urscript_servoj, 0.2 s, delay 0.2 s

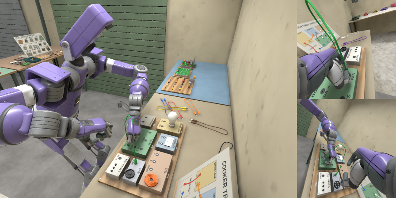R joints 97 112 -66 120 139 -51 -53, 367 -344 239, 17 22 -96, 65 71 27, 14, tips 18 27 106, 17 67 107, 6 44 75, -10 40 66. L joints 104 17 -96 101 72 -40 28, 402 -162 55, -23 -18 -96, -42 90 -7, 0, tips 18 -37 106, 20 -53 109, 7 -45 63, -10 -43 56. Torso joints 400. Base. Camera 622 -775 694, -16 85 -50, 98 19 1
servoj([1.6857, 1.9600, -1.1448, 2.1024, 2.4305, -0.8913, -0.9186]) # right
rq_move(219) # right
set_thumb([0.018, 0.027, 0.106]) # right
set_index([0.017, 0.067, 0.107]) # right
set_middle([0.006, 0.044, 0.075]) # right
set_ring([-0.010, 0.040, 0.066]) # right
servoj([1.8225, 0.2921, -1.6703, 1.7699, 1.2586, -0.6953, 0.4826]) # left
rq_move(255) # left
set_thumb([0.018, -0.037, 0.106]) # left
set_index([0.020, -0.053, 0.109]) # left
set_middle([0.007, -0.045, 0.063]) # left
set_ring([-0.010, -0.043, 0.056]) # left
set_torso([0.400])
set_base([0.000, 0.000, 0.0000])

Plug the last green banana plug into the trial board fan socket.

servoj([1.5581, 1.5701, -0.9075, 2.0003, 2.0968, -0.9810, -0.4484]) # right
rq_move(218) # right
servoj([1.8499, 0.3253, -1.6476, 1.7573, 1.3500, -0.7083, 0.3994]) # left
rq_move(215) # left
set_thumb([0.017, -0.026, 0.108]) # left
set_index([0.018, -0.068, 0.107]) # left
set_middle([0.007, -0.044, 0.074]) # left
set_ring([-0.010, -0.040, 0.066]) # left
